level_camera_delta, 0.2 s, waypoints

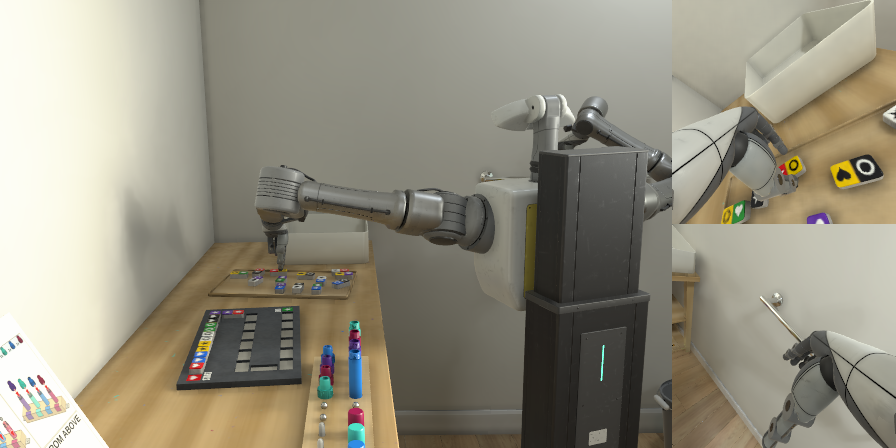R 734 288 2095, 0 100 0, -30 0 95, 104, tips 9 -10 133, 25 112 135, 7 113 135, -11 113 131. L -176 508 1879, 0 100 0, 4 0 -100, 20, tips 14 -25 134, 17 -76 136, 7 -47 80, -11 -44 71. Base. Camera 1349, 0 20 98, 100 2 0

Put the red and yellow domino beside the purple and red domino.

R500500500 L500519500500500500501t500500500i500500500m500500500r500500499 B500500500
